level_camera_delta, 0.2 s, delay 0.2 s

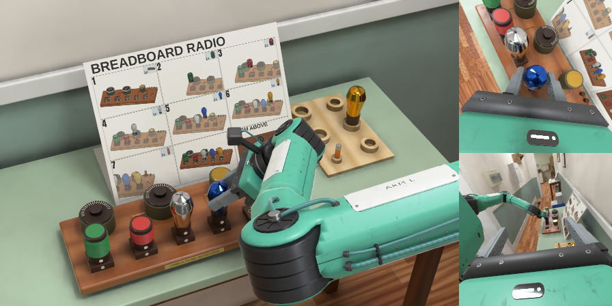R 592 621 1287, -85 7 -53, -52 9 85, 110. L -9 965 948, -66 74 14, 22 1 98, 43. Camera 1082, 1 67 74, 100 -1 0

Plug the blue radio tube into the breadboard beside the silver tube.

R501500500500500500500 L501497500500500500525
